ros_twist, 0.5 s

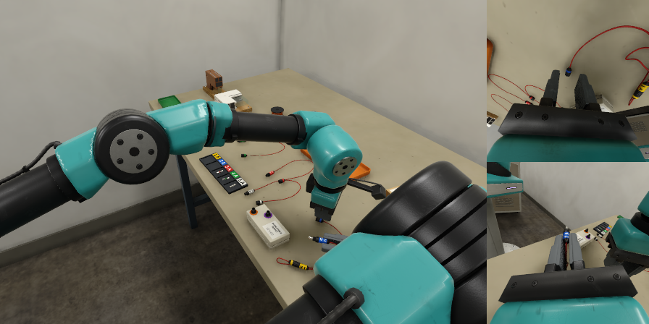R 590 -298 95, -23 97 0, 84 20 50, 9. L 718 -248 58, 19 5 -98, -98 -6 -20, 29. Camera 165 -393 600, 67 45 -59, 54 -84 -4

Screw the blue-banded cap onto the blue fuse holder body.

right_twist: {linear: {x: 0.000, y: 0.000, z: 0.000}, angular: {x: 0.00, y: 0.00, z: 0.00}}
right_gripper: {position: 0.000}
left_twist: {linear: {x: 0.009, y: -0.001, z: -0.023}, angular: {x: -0.07, y: 0.13, z: -0.06}}
left_gripper: {position: 0.029}
